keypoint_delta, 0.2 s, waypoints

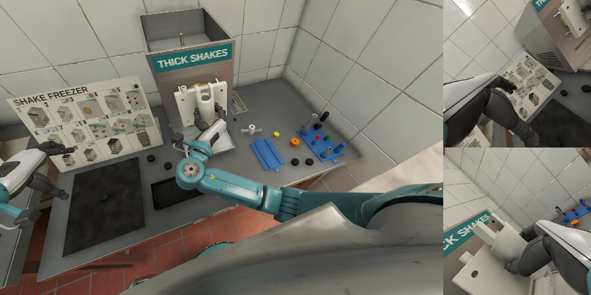R -51 360 398, -35 0 94, 94 -1 35, 34, tips 15 22 124, 24 71 125, 6 71 125. L -393 375 184, -6 95 30, 18 31 -93, 96, tips 15 12 123, 21 -106 124, 4 -106 125. Base. Camera 1343, 0 82 57, 100 0 0

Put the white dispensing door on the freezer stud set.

R499500505515495505487496495t506532489i498484496m500485495 L500500500 B500500500
